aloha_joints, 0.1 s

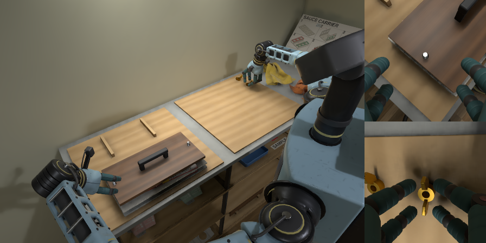R joints 73 86 -78 59 -87 70 -3, 426 -695 838, 23 -11 -97, -88 41 -25, 18, tips 19 -18 131, 19 17 131, -19 17 131, -19 -18 131. L joints 81 54 -70 73 -69 81 -147, 583 263 941, 16 -55 -82, -96 -28 0, 80, tips 19 48 131, 19 -48 131, -19 -48 131, -19 47 131. Torso joints 600. Base. Camera 112 517 1562, 42 -64 -64, -86 -51 -4
[1.420, 0.951, -1.224, 1.266, -1.210, 1.418, -2.569, 0.72, 0.019, 0.048, 0.131, 0.019, -0.048, 0.131, -0.019, -0.048, 0.131, -0.019, 0.047, 0.131, 1.271, 1.500, -1.368, 1.027, -1.525, 1.218, -0.048, 0.16, 0.019, -0.018, 0.131, 0.019, 0.017, 0.131, -0.019, 0.017, 0.131, -0.019, -0.018, 0.131, 0.600, 0.000, 0.000, 0.000]

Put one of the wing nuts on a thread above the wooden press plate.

[1.420, 0.951, -1.224, 1.267, -1.210, 1.418, -2.568, 0.72, 0.019, 0.048, 0.131, 0.019, -0.047, 0.131, -0.019, -0.048, 0.131, -0.019, 0.048, 0.131, 1.261, 1.490, -1.373, 1.012, -1.519, 1.203, -0.053, 0.10, 0.019, -0.014, 0.131, 0.019, 0.012, 0.131, -0.019, 0.012, 0.131, -0.019, -0.014, 0.131, 0.600, 0.000, 0.000, 0.000]
